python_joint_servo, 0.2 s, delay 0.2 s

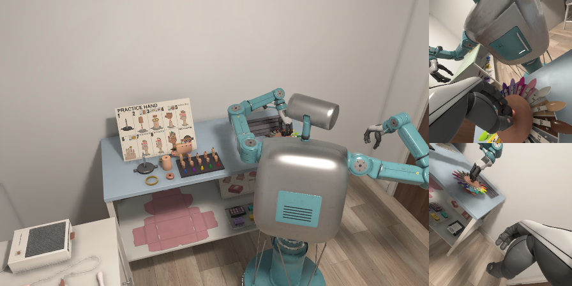R joints -13 81 67 133 104 -86 9, 399 -344 165, -1 0 -100, 86 51 -1, 40, tips 15 20 125, 24 75 125, 7 74 125. L joints 111 28 -84 79 128 -93 -81, 520 98 95, 1 0 -100, 71 71 1, 23, tips 17 -26 125, 24 -64 126, 7 -65 124. Torso joints 134. Base. Camera -1191 83 1221, 79 20 -58, 23 -97 -2
right.servo_j([-0.225, 1.413, 1.176, 2.315, 1.822, -1.495, 0.156])
right.gripper.move(0.040)
right.move_thumb(0.015, 0.020, 0.125)
right.move_index(0.024, 0.075, 0.125)
right.move_middle(0.007, 0.074, 0.125)
left.servo_j([1.941, 0.487, -1.467, 1.371, 2.236, -1.622, -1.407])
left.gripper.move(0.023)
left.move_thumb(0.017, -0.026, 0.125)
left.move_index(0.024, -0.064, 0.126)
left.move_middle(0.007, -0.065, 0.124)
torso.move(0.134)
base.move(0.000, 0.000, 0.000)

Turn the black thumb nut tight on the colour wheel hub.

right.servo_j([-0.226, 1.411, 1.175, 2.314, 1.822, -1.494, 0.154])
right.move_thumb(0.015, 0.019, 0.125)
right.move_index(0.024, 0.074, 0.126)
left.servo_j([1.940, 0.443, -1.464, 1.319, 2.237, -1.691, -1.488])
left.gripper.move(0.009)
left.move_thumb(0.017, -0.029, 0.124)
left.move_index(0.024, -0.063, 0.125)
left.move_middle(0.007, -0.064, 0.124)
